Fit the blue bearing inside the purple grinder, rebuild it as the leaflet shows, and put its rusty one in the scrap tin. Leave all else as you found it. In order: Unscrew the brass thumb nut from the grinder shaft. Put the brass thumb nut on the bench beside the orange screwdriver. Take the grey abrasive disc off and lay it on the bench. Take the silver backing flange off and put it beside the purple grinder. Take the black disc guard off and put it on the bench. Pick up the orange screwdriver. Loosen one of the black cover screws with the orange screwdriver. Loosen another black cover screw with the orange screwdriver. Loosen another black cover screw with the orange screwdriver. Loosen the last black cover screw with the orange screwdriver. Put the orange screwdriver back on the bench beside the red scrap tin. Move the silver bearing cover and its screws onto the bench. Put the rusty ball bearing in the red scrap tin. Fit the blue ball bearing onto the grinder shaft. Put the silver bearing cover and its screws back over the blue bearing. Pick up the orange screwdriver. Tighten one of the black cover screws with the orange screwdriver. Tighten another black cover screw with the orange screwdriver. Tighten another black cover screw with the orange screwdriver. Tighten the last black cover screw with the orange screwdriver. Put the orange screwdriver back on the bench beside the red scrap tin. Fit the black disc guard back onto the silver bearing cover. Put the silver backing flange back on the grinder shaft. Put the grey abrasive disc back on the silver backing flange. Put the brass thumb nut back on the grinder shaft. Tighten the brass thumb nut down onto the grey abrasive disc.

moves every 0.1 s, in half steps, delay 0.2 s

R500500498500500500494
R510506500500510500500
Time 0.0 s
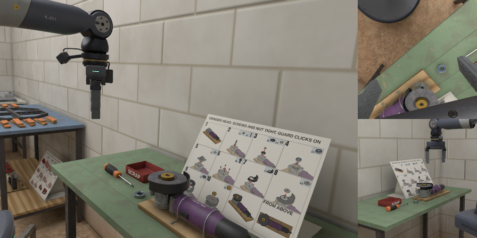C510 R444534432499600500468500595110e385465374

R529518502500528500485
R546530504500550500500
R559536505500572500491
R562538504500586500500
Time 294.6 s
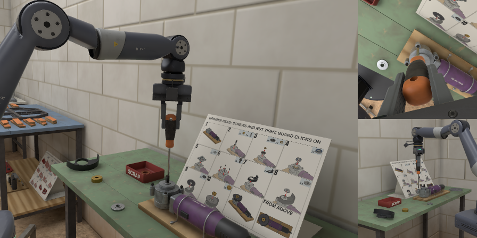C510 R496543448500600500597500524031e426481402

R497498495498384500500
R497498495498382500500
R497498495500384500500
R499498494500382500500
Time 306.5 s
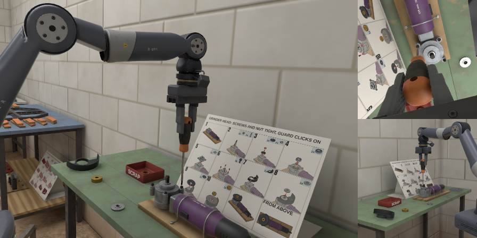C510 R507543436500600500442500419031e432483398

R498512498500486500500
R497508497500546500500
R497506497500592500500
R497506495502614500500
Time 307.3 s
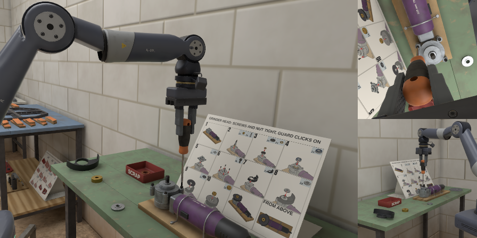C510 R507544436501600500411501455031e432483397

R496504499502620500500
R496504499502620500500
R496504499502620500500
R496504501502620500500
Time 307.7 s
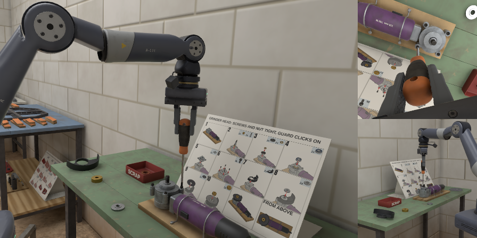C510 R506544436500600500408500540031e431483397

R498504500500620500500
R498504502500620502500
R498504500502620502500
R498504500502620500500
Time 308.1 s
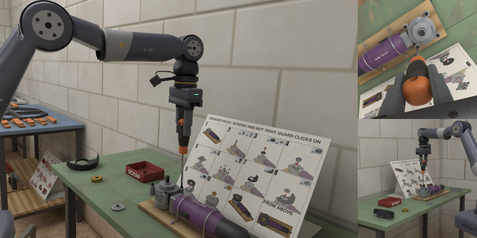C510 R506544436500600500473500596031e431483398

R500504502502620500500
R500504502500618502500
R502504502500618502500
R502504500502620500500
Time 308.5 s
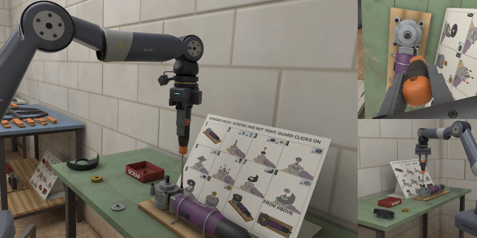C510 R506544437500600500557500582031e431483398

R500506498502620500500
R502506498502620500500
R502504500500612500500
R502496498500570502500
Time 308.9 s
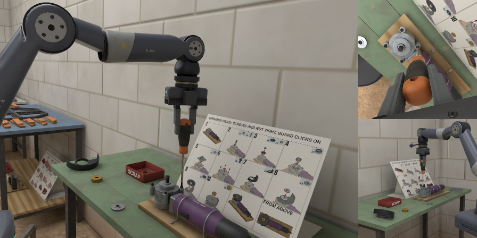C510 R506544437501600501600499508031e432483398

R500488498500518500500
R497488497500456500500
R494492499500408500500
R495496497500388500500
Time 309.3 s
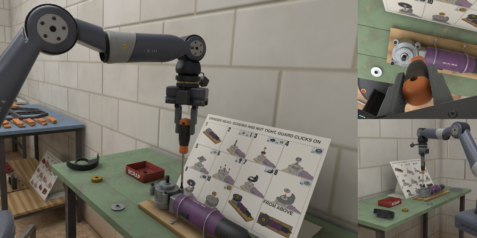C510 R507543437500600500596500473031e432483398

R495498497500382500500
R495498497498382500500
R497498497498384500500
R497498495500382500500
